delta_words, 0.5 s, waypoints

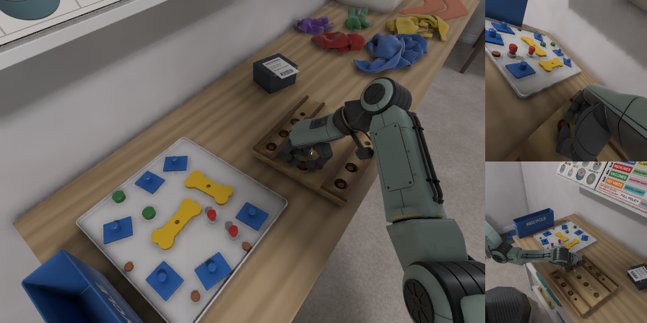R 142 548 428, 0 100 0, -94 0 35, 3, tips 23 39 129, 25 69 131, 8 52 83, -14 50 74. Base. Camera 573, -2 78 63, 100 3 0

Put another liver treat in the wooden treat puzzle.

R right 0 open 4t500496500i499504500m500500501r500500501 B500500500
